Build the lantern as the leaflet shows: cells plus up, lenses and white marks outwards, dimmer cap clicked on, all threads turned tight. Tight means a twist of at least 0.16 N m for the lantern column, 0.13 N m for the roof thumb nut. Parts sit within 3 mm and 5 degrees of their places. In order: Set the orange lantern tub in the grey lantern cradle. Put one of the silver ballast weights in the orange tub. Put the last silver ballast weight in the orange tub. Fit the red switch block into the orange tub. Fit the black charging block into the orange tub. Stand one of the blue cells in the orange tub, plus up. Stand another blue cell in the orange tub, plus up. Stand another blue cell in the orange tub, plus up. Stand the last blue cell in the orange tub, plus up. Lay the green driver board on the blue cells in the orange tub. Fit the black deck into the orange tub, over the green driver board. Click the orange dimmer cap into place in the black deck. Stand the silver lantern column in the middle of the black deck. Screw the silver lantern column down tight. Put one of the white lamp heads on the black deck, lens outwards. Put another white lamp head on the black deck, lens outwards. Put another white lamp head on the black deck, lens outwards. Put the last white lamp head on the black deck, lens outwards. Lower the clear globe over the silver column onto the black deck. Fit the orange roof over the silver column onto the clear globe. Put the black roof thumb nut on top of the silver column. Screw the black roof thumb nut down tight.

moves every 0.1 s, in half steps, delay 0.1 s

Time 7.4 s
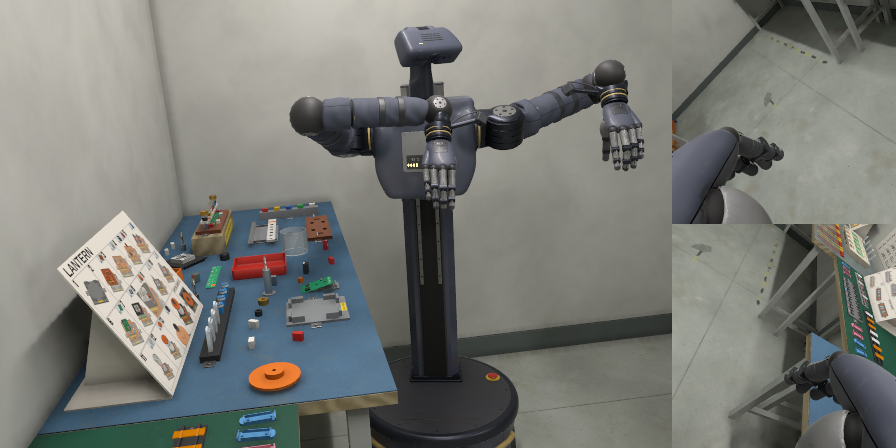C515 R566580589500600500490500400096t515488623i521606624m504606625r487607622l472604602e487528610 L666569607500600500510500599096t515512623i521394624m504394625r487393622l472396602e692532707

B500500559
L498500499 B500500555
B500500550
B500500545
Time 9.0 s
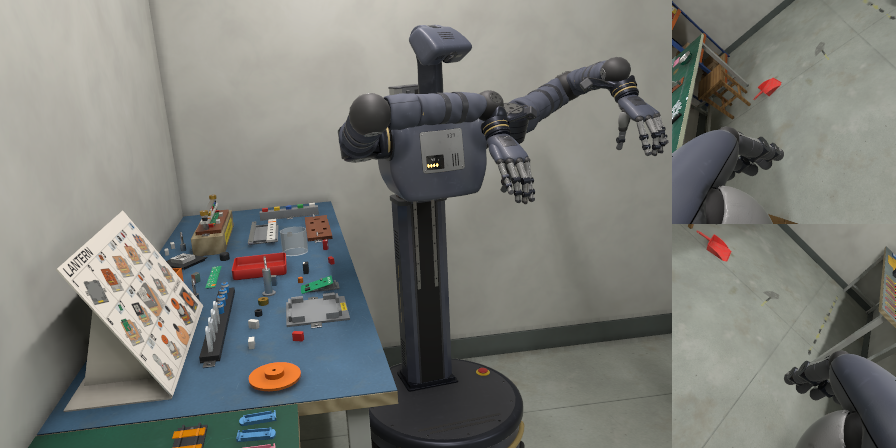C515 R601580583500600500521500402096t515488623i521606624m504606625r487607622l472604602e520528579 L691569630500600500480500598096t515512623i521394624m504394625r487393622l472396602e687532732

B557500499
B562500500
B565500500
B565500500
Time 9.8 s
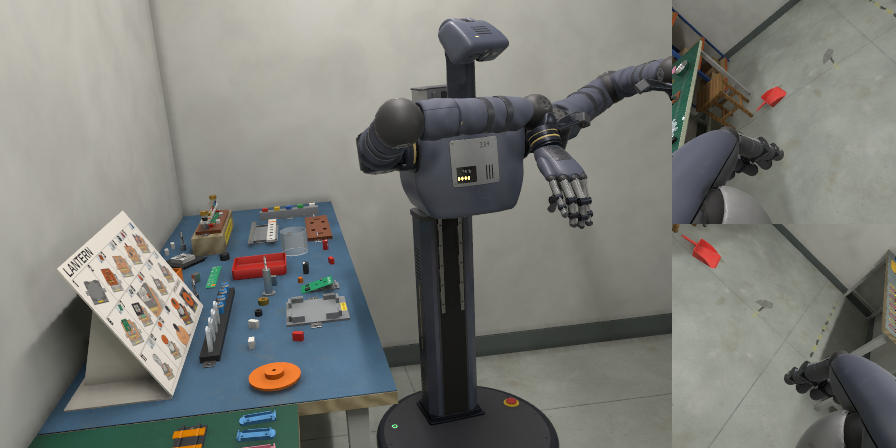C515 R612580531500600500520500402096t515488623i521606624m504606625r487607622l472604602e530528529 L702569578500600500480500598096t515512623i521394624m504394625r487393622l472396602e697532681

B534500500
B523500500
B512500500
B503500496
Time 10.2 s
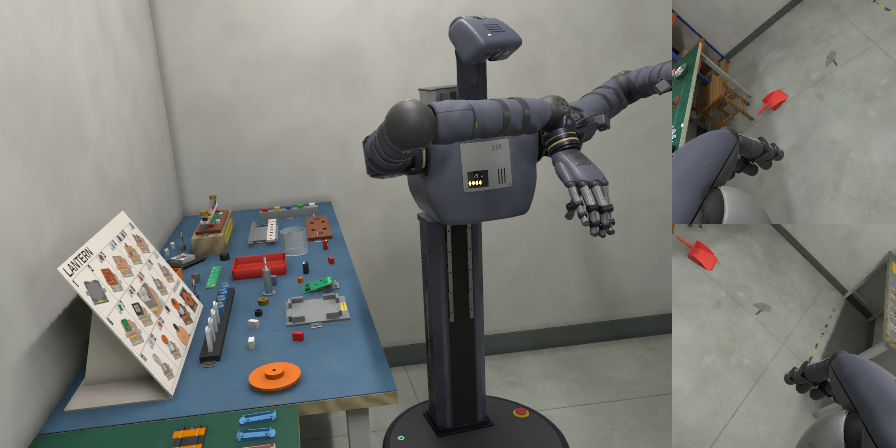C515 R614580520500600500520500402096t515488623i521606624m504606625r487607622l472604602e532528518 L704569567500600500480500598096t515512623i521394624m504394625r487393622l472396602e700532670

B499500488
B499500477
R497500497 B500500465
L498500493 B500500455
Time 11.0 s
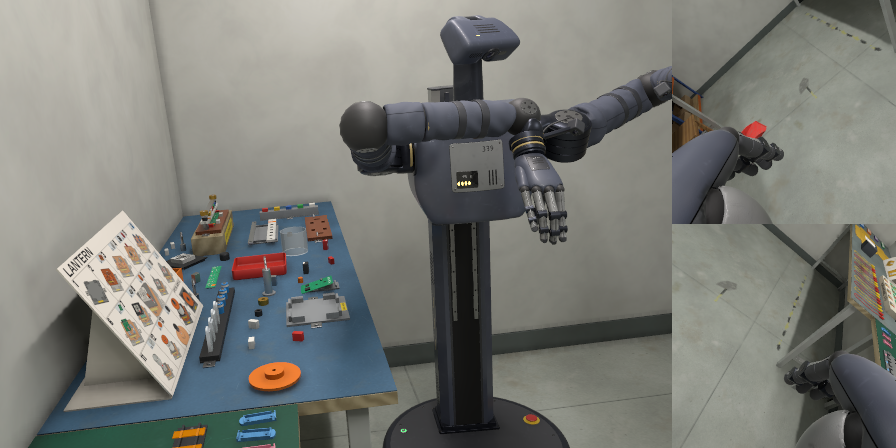C515 R587580516500600500496500400096t515488623i521606624m504606625r487607622l472604602e507528532 L686569539500600500504500600096t515512623i521394624m504394625r487393622l472396602e707532640

B500500423
B500500421
B500500421
B500500422
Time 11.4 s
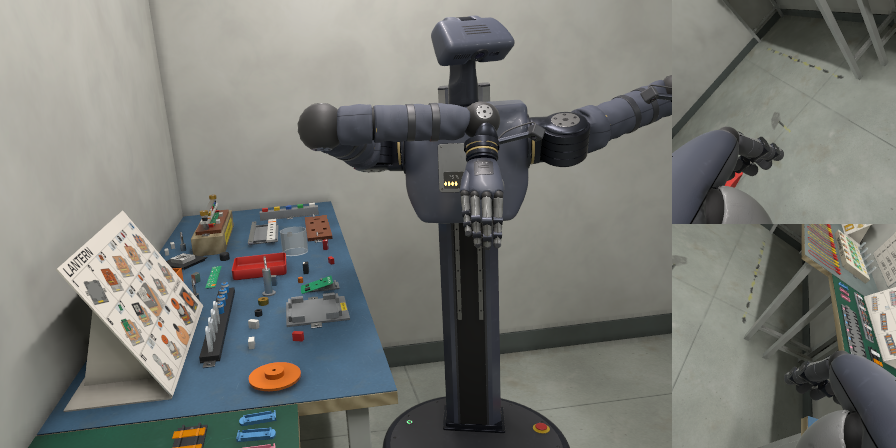C515 R561580517500600500473500404096t515488623i521606624m504606625r487607622l472604602e487528552 L663569516500600500527500596096t515512623i521394624m504394625r487393622l472396602e707532609

B500500425
B500500429
B500500435
B500500443
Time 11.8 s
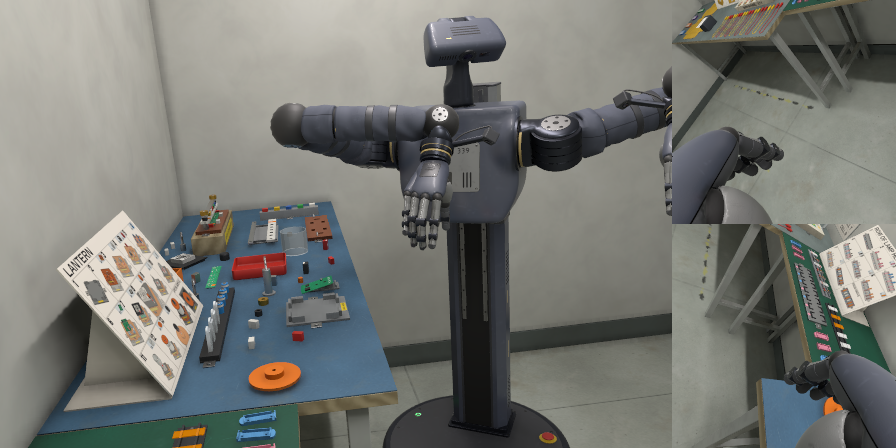C515 R538580523500600500453500412096t515488623i521606624m504606625r487607622l472604602e474528573 L637569500500600500547500588096t515512623i521394624m504394625r487393622l472396602e700532582

B500500452
B500500461
R503500500 L503500503 B500500470
B500500481
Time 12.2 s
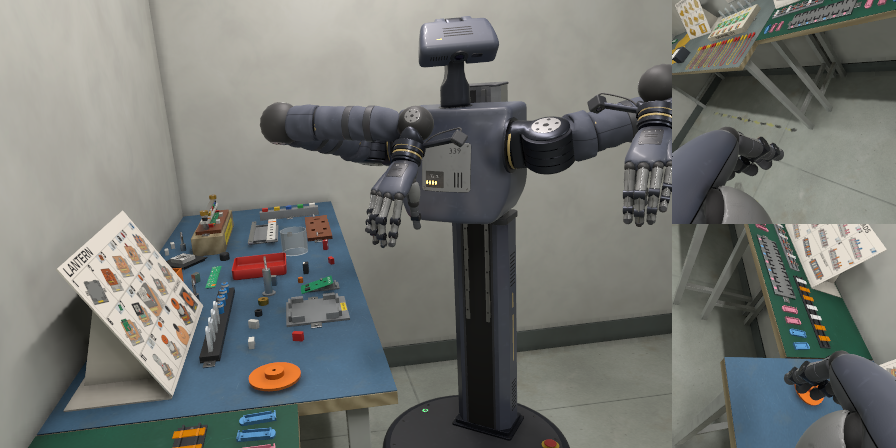C515 R526580529500600500442500418096t515488623i521606624m504606625r487607622l472604602e468528587 L621569494500600500558500581096t515512623i521394624m504394625r487393622l472396602e694532567

hold
R503498500
L503500500
hold
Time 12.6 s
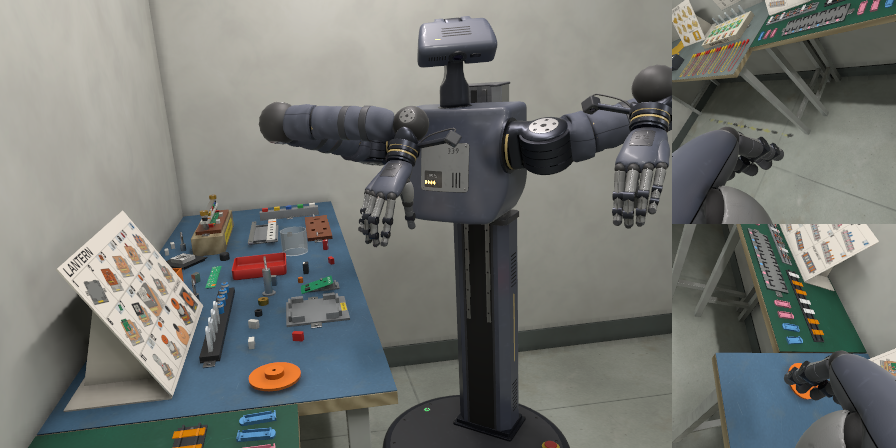C515 R525580529500600500441500419096t515488623i521606624m504606625r487607622l472604602e468528588 L620569494500600500559500581096t515512623i521394624m504394625r487393622l472396602e693532566

hold
hold
hold
R503502503501500496500
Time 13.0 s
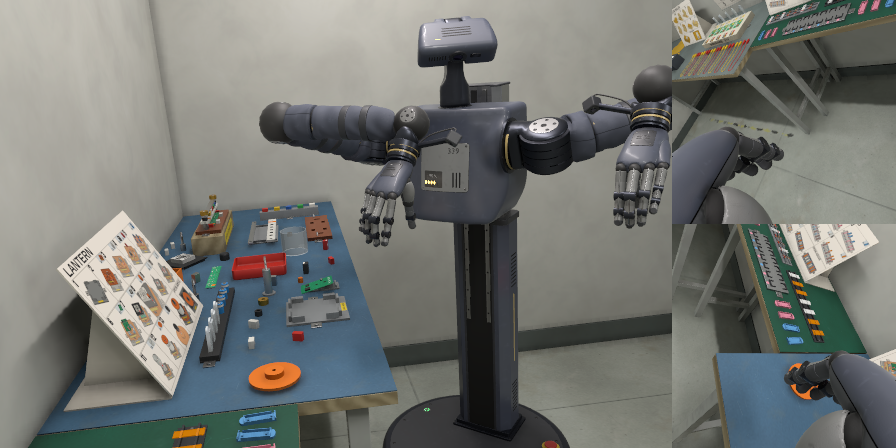C515 R525580529500600500441500419096t515488623i521606624m504606625r487607622l472604602e468528588 L620569494500600500559500581096t515512623i521394624m504394625r487393622l472396602e693532566

R508506506503502490500
R514510511505504481500e489508507
R521514515507506475500e489510507
R528516520511508468500e485518509
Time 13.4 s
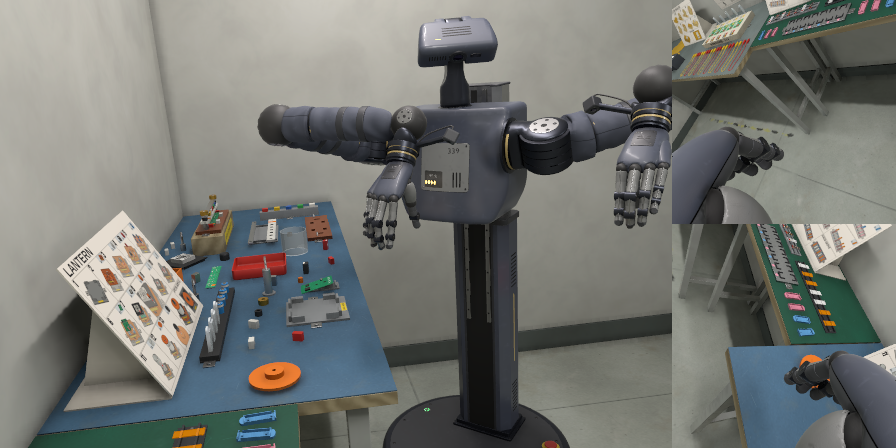C515 R528582532513599503440510421096t515488623i521606624m504606625r487607622l472604602e466530589 L620569494500600500559500581096t515512623i521394624m504394625r487393622l472396602e693532566

R535514523513510459500e480524512
R540510527515512453500e477526515
R546504532519516446500e475530518
R551496536522520438500e471534523
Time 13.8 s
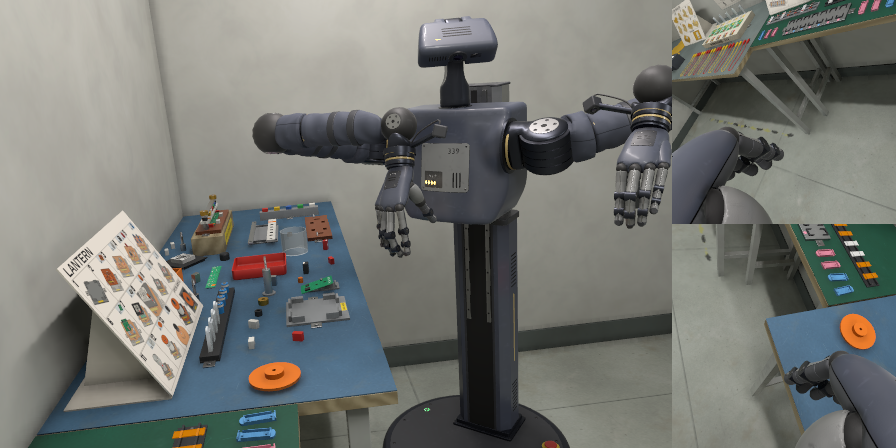C515 R539584538547588511441540430096t515488623i521606624m504606625r487607622l472604602e461536592 L620569494500600500559500581096t515512623i521394624m504394625r487393622l472396602e693533566

R553484536526524433500e467538527
R553470536530528429500e468544530
R552454532535532423500e471542533
R543438527540536419500e468548539
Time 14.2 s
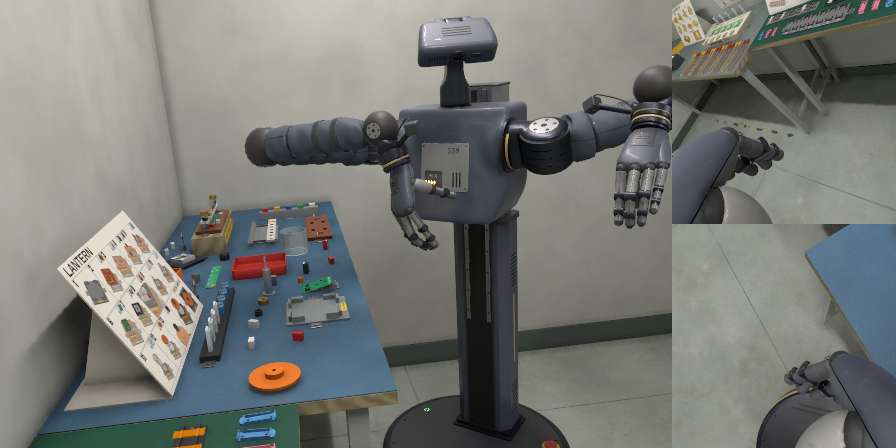C515 R550578544582555512457575449096t515488623i521606624m504606625r487607622l472604602e457542596 L620569494500600500559500581096t515512623i521394624m504394625r487393622l472396602e693532566

R530424520546540416500e470548543
R515412510552544414500e469548547
R496402499558546410500e474550551
R475400487562546408500e476550555
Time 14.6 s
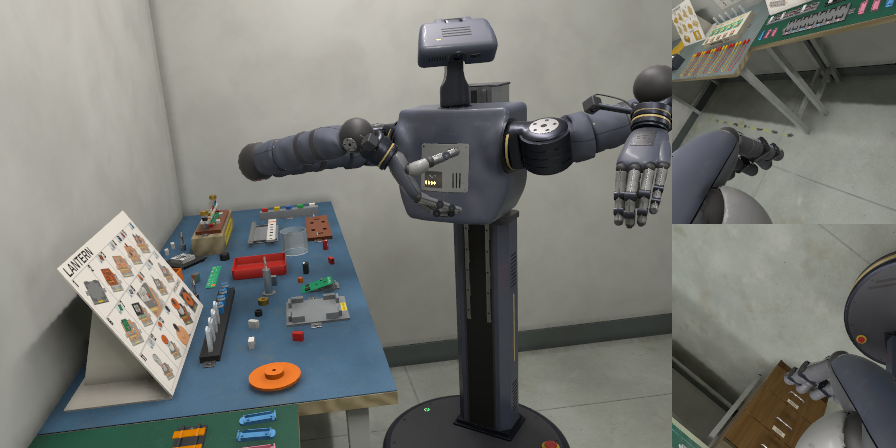C515 R557558547599494491504599488096t515488623i521606624m504606625r487607622l472604602e450551605 L620569494500600500559500581096t515512623i521394624m504394625r487393622l472396602e693533566

R451404475567546408500e478552559
R427412466572544406500e479552563
R404426460576542404500e483550569
R385448455578542404500e486544571
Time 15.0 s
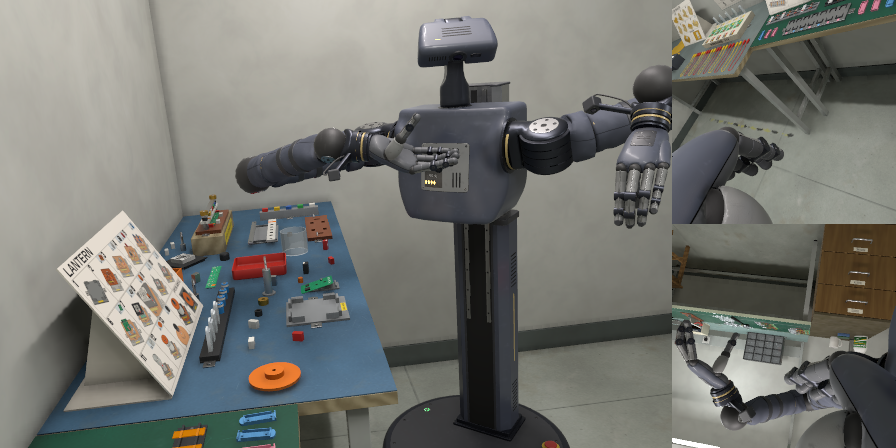C515 R540535538560449438576561523096t515488623i521606624m504606625r487607622l472604602e444564622 L620569494500600500559500581096t515512623i521394624m504394625r487393622l472396602e693532566

R369472455580540402500e489540574
R359494457580540402500
R350510463574542406500
R343518470564546413500
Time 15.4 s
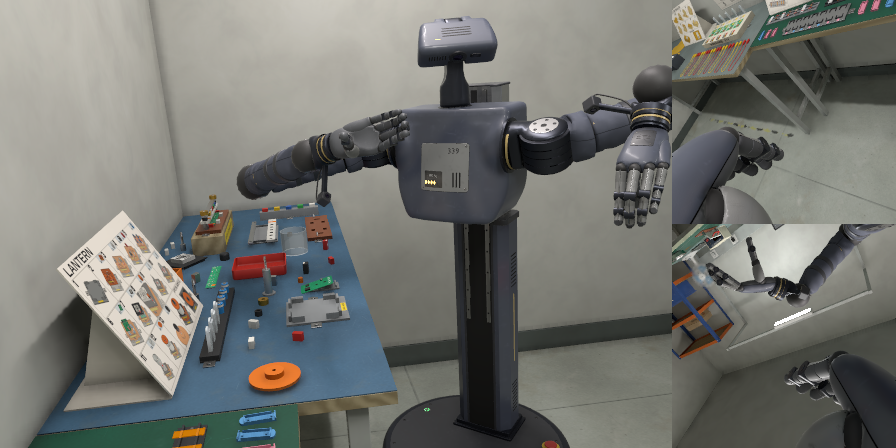C515 R508533527504474403598483509096t515488623i521606624m504606625r487607622l472604602e442569637 L620569494500600500559500581096t515512623i521394624m504394625r487393622l472396602e693532566

R340522481556550422500e500508557
R347532494553552429500e501502550
R360546510553550435500e501500550
R376558528551548438500e502496548
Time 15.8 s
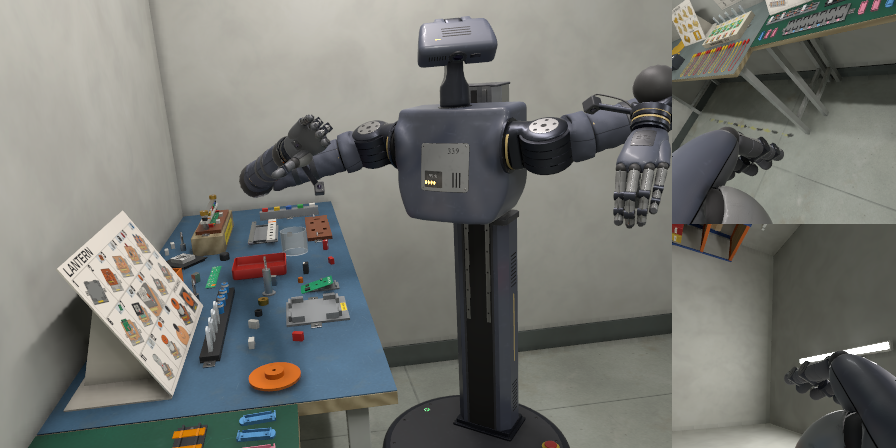C515 R474542526467523408570441460096t515488623i521606624m504606625r487607622l472604602e442570649 L620569494500600500559500581096t515512623i521394624m504394625r487393622l472396602e693532566

R395566543550544442500e503496547
R414568554550538445500e503492544
R434568565549534450500e504488542
R452566572548532454500e504488542
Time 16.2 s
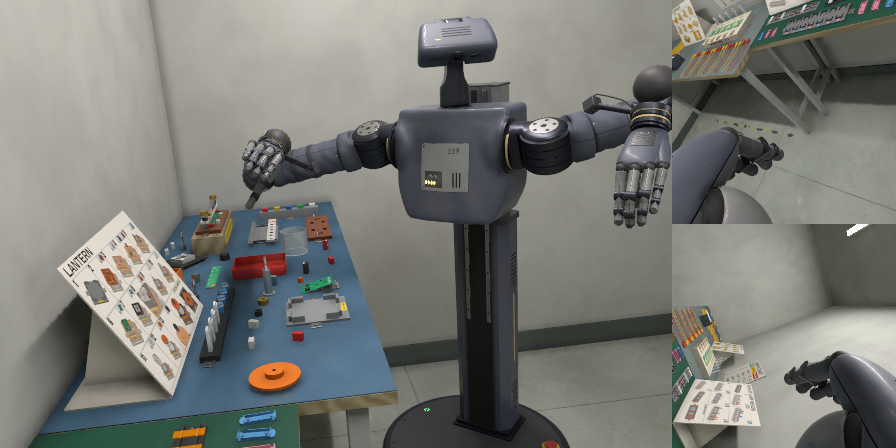C515 R455558539463568436527442423096t515488623i521606624m504606625r487607622l472604602e443568659 L620569494500600500559500581096t515512623i521394624m504394625r487393622l472396602e693533566

R468560574545528457500e505488535
R481550574542524462500e506488528
R490544575541520466500e505488525
R499536571537516471500e505488525
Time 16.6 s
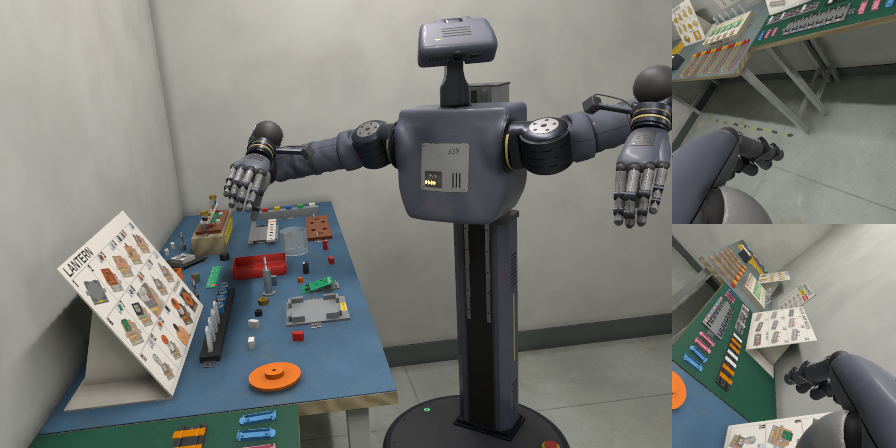C515 R451571556478592467497466406096t515488623i521606624m504606625r487607622l472604602e445565667 L620569494500600500559500581096t515512623i521394624m504394625r487393622l472396602e693532566

R504530565533514475500e504490524
R506522559529512477500e504490514
R508516553526510480500e503494515
R507512545523508485500e502492510
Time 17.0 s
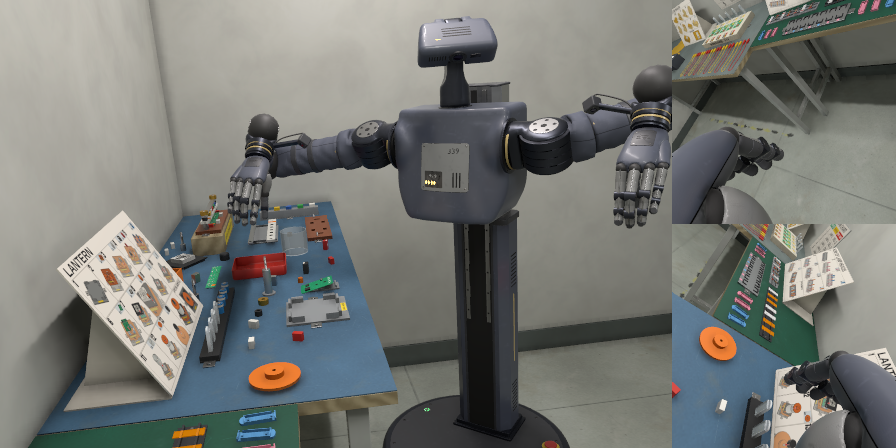C515 R453577570493599490484489402096t515488623i521606624m504606625r487607622l472604602e446563672 L620569494500600500559500581096t515512623i521394624m504394625r487393622l472396602e693532566

R507508536517504488500e502496510
R505504525512502492500
R503504515508502496500
R502502507504502498500
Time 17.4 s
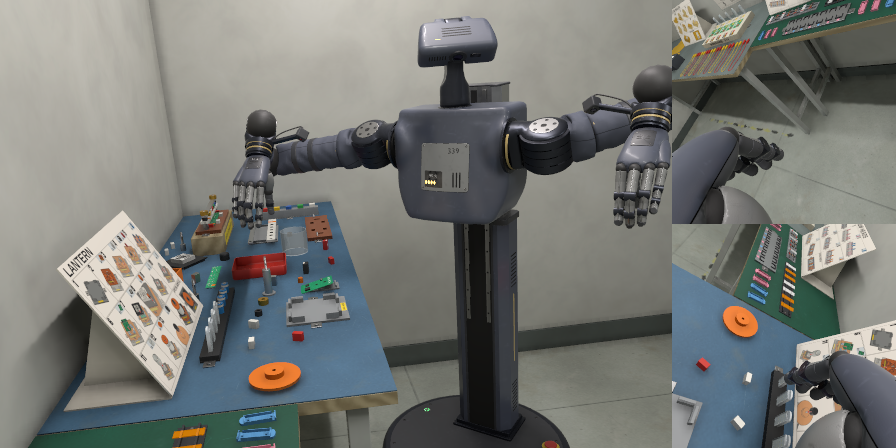C515 R454578577500600500481500402096t515488623i521606624m504606625r487607622l472604602e446562673 L620569494500600500559500581096t515512623i521394624m504394625r487393622l472396602e693532566

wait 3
Rt500499500i500502500
Rt500492497i500509496m500505498r500502499l500501500
Rt498485492i500516491m500513492r500510495l499505497
Rt500480487i500520485m500518487r500513492l499511492
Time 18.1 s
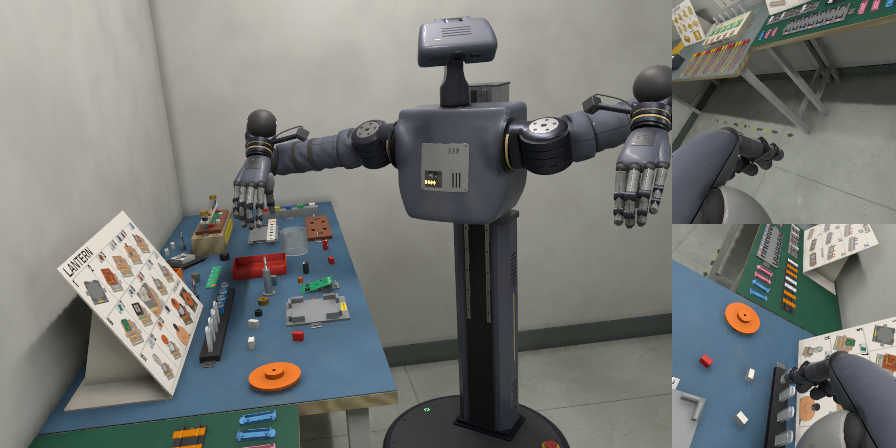C515 R454578577500600500481500402096t515483621i521610623m504609624r487608621l472604602e446562673 L620569494500600500559500581096t515512623i521394624m504394625r487393622l472396602e693532566

Rt502484487i500514489m500517487r500520485l498518484
Rt503491491i500510490m500512491l499513487
Rt501496495m500506495r500510492
Rt498499498i500503497l499504495
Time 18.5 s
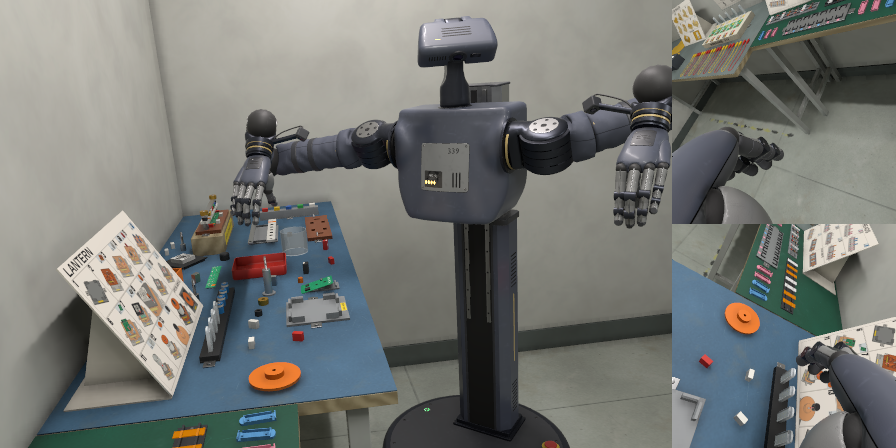C515 R454578577500600500481500402096t517464607i521628609m504629610r487629606l471620589e446562673 L620569494500600500559500581096t515512623i521394624m504394625r487393622l472396602e693532566

Rt499500500i500499501m500499501r500499501l499503497
R483492512t499507507i500488509m500490508r500489508l501494506 L487510494500502500500
R455482530500498500500t500512510i500487510m500488510r500487510l501495505 L466524485500506500500
R431476544500496500500i500493505m500495504r500494504l501495505 L447536477500510500500
